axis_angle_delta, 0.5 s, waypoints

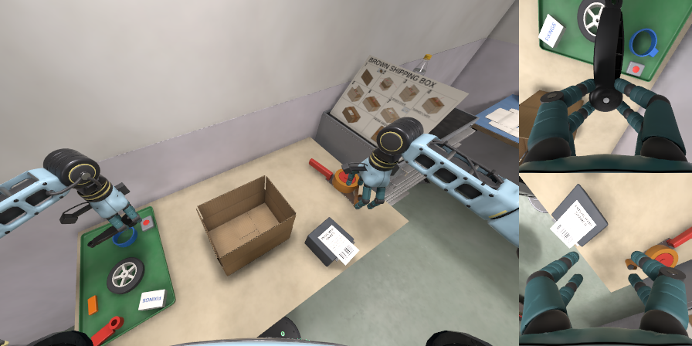R 464 -307 241, -1 0 -100, 100 0 -1, 69, tips 19 -43 131, 19 42 131, -19 43 131, -19 -43 131. L 390 383 218, 0 1 -100, 68 73 0, 21, tips 20 18 128, 19 -19 129, -19 -22 130, -19 23 131. Base. Head 0 50. Camera 130 1 730, 65 0 -76, 0 -100 0

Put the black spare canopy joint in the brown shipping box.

right position: 0.1 0.0 0.0; gripper: 7.0; thumb: 0.0 0.0 0.0; index: 0.0 0.0 0.0; ring: 0.0 0.0 0.0
left position: 1.2 -17.0 2.8; rotation: 0.00 0.00 -1.00 60.3; gripper: 0.5; thumb: -0.2 -2.0 -0.9; index: 0.0 3.6 -2.2; middle: 0.0 3.9 -2.3; ring: 0.0 -4.2 -2.6
base: 0.0 0.0 0.0
